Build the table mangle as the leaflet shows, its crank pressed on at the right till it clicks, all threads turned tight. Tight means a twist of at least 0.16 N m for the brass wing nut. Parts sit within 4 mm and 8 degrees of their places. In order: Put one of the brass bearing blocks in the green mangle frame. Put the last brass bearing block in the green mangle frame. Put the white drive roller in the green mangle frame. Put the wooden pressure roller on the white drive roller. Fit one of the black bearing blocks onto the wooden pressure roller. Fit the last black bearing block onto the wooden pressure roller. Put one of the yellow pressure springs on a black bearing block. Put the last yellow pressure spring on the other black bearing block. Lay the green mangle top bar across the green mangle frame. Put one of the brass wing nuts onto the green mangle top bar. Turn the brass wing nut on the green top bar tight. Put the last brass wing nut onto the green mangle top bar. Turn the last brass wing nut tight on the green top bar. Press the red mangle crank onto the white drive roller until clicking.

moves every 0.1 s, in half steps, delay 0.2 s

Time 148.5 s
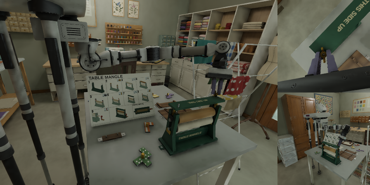C523 R603565404492592462402500522016e523524456

R504504503530500493500
R505504502538500491500
R509504500537500492500
R509502495537500492500
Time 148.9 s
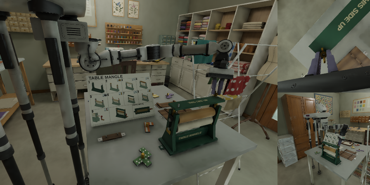C523 R603565404495597477402500522027e524520453

R510500497535502493500
R512498510522502495500
R514500522510500497500
R518502527
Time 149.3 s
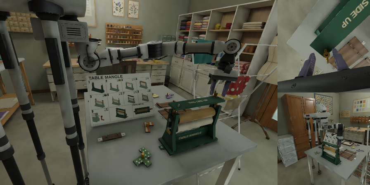C523 R605565404499600499403500523046e525517444

R522500516
R530500502
R535502493
R528504485500500500500
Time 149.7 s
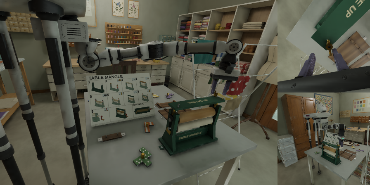C523 R610565408500600500402500522046e526518439

R516504478e502516400
R502502461500500500500e495510421
R493502447e495500464
R488498455e500490522
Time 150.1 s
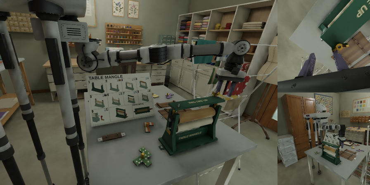C523 R614565405500600500402500522046e526520423

R482498473
R472498494
R463498506
R467498515
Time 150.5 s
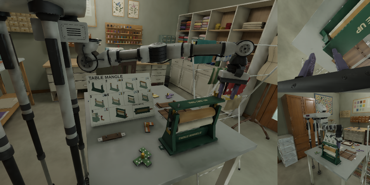C523 R610566397500600501402500522046e526518429

R480498522500500500500
R498500539
R510500554
R518500547
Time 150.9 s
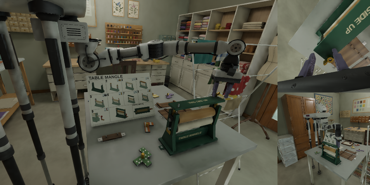C523 R605566400500600500402500522046e525516440

R521500527
R529502503
R537502492
R530504484
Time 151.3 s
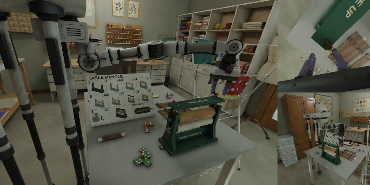C523 R609565408500600500402500522046e525517442

R516504478500500500500e497518391
R503502462e493512427
R494498445e494498476
R487498453e501486531
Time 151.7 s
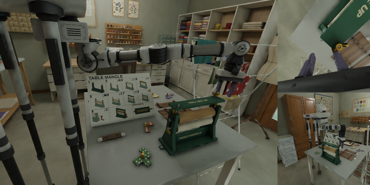C523 R614566405500600500402500522046e526520422

R481498476e502482564
R471498497
R464498505
R468498512
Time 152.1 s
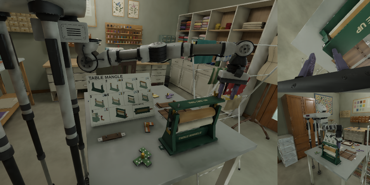C523 R611566397500600501402500522046e526518424

R479498520500500500500
R497500538
R510500554
R518500547
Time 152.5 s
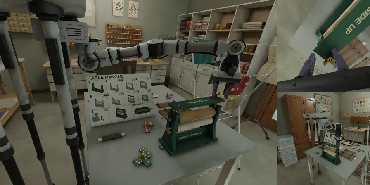C523 R605566401500600500402500522046e525515442

R521500527
R529502503
R537504492
R531504486
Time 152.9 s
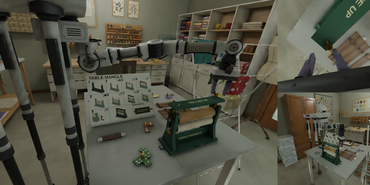C523 R609566408500600500402500522046e525516442

R517504480500500500500
R500502462
R492500446
R487498453
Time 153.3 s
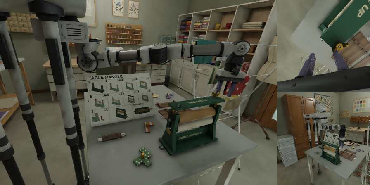C523 R614566404500600500402500522046e526520420

R481498472
R472498499
R465498507
R469496514
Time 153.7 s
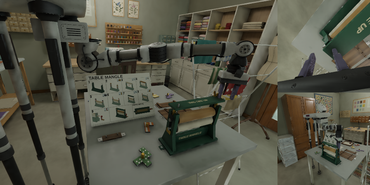C523 R610566397500600500402500522046e526518429

R479498520500500500500
R495500539
R510500554
R518500547
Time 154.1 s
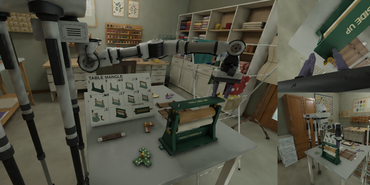C523 R605566400500600500402500522046e525515440

R521502527
R530502505
R536502495
R531504486
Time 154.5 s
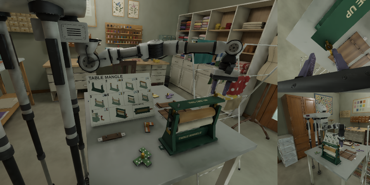C523 R609566408500600500402500522046e525516442

R518504477
R501502459
R491500448
R486498456
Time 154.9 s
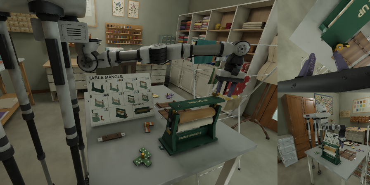C523 R614566403500600500402500522046e526520420

R482498473
R472498494
R464498505
R467496515
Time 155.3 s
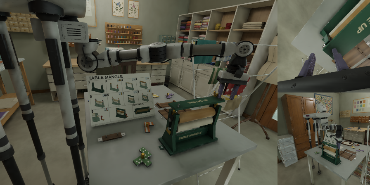C523 R611566397500600501402500522046e526519425

R478498518
R481500516
R479500511
R483500507
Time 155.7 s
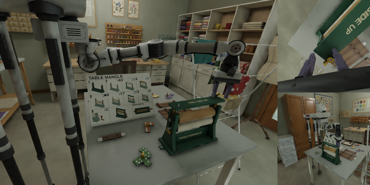C523 R604566400500600500402500522046e525515442

hold
hold
hold
hold
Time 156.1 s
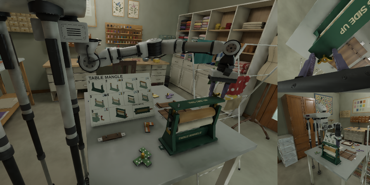C523 R602566401500600500402500522046e524514446

R502500512
R505500522
R504502521
hold
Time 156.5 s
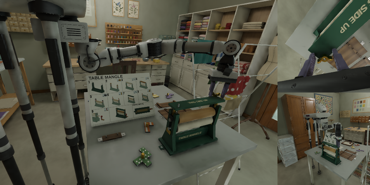C523 R602566403500600500402500522046e524515446

hold
hold
hold
R500500500500454500500
R500500500500410500500
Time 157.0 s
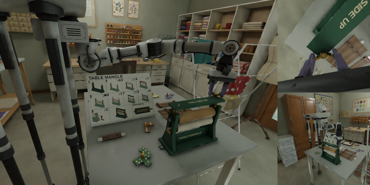C523 R603567404500600500402500522046e524515447

R500498500500388500500
R500498500500386500500
R500500500500384500500
R500502500500384500500
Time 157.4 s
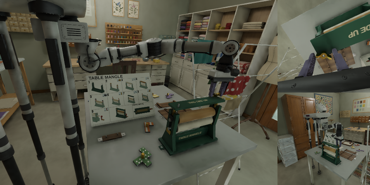C523 R603566404500600500407500462046e523513447

R500500500500386500500
R500500500501394502500
R500500500500430500500
R502500499500472500500
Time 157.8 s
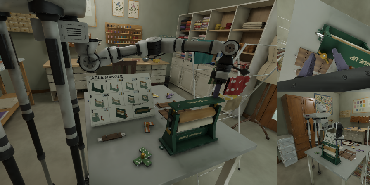C523 R603567404500600500464500407046e523512447

hold
R500500500
R498500501500500500460
R500500500500500500460
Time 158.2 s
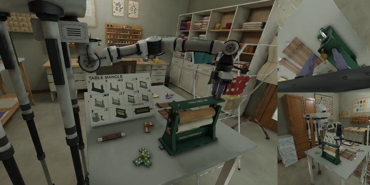C523 R603566404500600500485500401046e523512447

R500500500500500500460
R500500500500500500460
R500500500
hold
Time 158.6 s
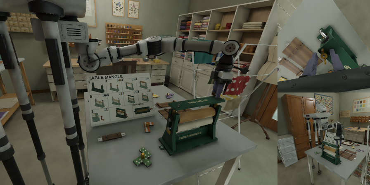C523 R603566404500600500485500401026e523512447

R500500500500508500500
R500500500500540500500
R500500500500576500500
R500500500500596500500
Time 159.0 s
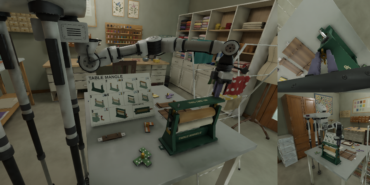C523 R603567404500600500483500401016e523512447

R500500500500600500500
R500500500499600498500
R501500502499600498500
R501500502500600500500
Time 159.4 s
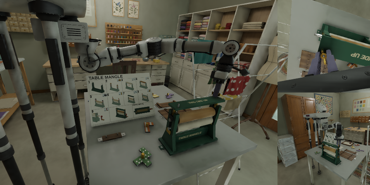C523 R603567404500600500430500429016e524513447

R501500502500596500500
R500500500500576500500
R501500502500554500500
R501500502500528500500
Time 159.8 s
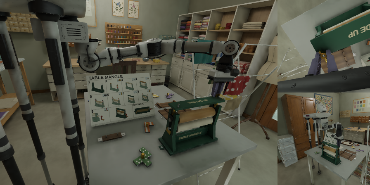C523 R603567404500600500400500498016e524515448

hold
hold
R500500500500506500500
R500500500500510500500
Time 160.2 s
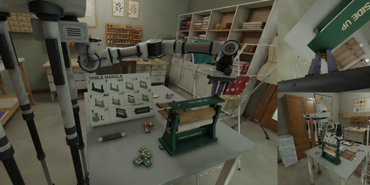C523 R603567404500600500401500514016e524515448

hold
hold
R500500500500504500530
hold
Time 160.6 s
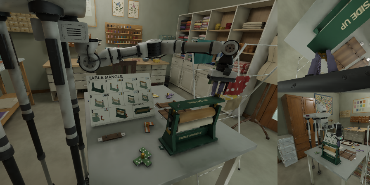C523 R603567404500600500401500517016e524515448

hold
hold
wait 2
R500500500
hold
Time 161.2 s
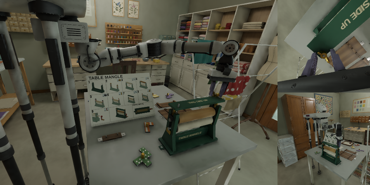C523 R603567404500600500402500518043e524515448

R500498500
R500490500
R500478500
R500468500
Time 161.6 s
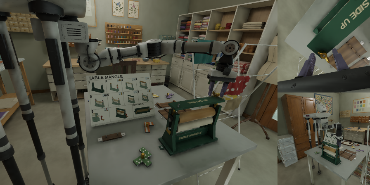C523 R603566404500600500402500519046e524515448

R497460504500498500500
R487448518499488507500
R473438539499476512500
R457442565499470512500
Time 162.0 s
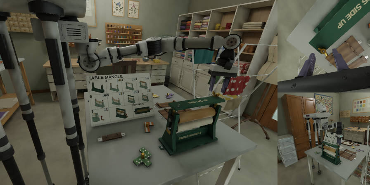C523 R602559405500600500402500518046e523512447

R445458585503470510500e466462581
R439472595505472509500
R436482594505474509500
R434488595504474507500
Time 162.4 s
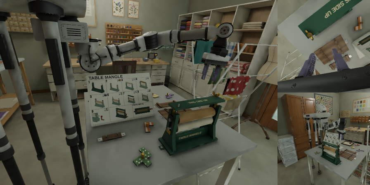C523 R593549419492600500400492497046e519506456

R433494596505476506500
R430500595507476505500
R431504592506476503500
R431506592506476503500
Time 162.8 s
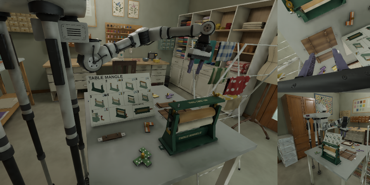C523 R580547438488599502403489479046e508501475

R429510593506476503500
R427514590506474503500
R428516587506474503500e420484555
R428520587505474502500e419490551
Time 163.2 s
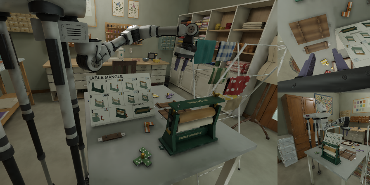C523 R563549460486599504409488459046e489497494

R425522586505474502500e421516557
R424524584505474502500e420526555
R425528582507474501500
R424530580507472501500
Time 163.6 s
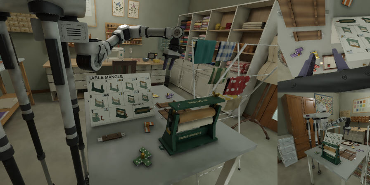C523 R550553475484599505417489445046e477497503

R423532576505472502500
R423534576505472502500
R422538575507472501500
R420540571507470501500
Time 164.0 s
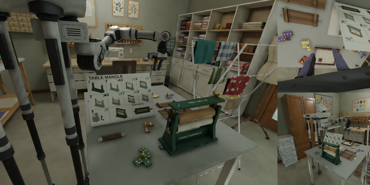C523 R532560494483598506432492427046e455500512

R419542569506468499500
R420544567504468500500
R419546565504468500500
R420550562504468500500
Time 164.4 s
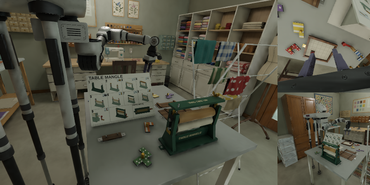C523 R517567506482598506447496415046e441501515

R417552561504468500500
R418552559504468500500
R417552557504466498500
R418554554502466499500
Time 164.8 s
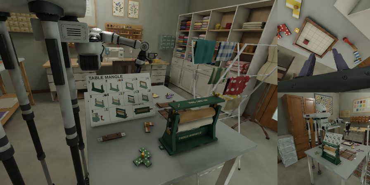C523 R500578519481598505468498405046e425504515

R418556554502466499500
R418556554503466501500
R417558552503466501500
R418558550500466500500
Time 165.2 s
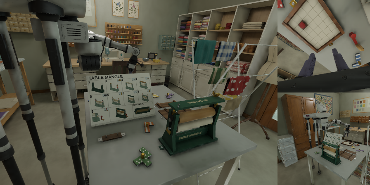C523 R481591532480598501495500400046e407510512

R418558550500466500500
R420556550500466500500
R423554547499468503500
R434548541499474503500
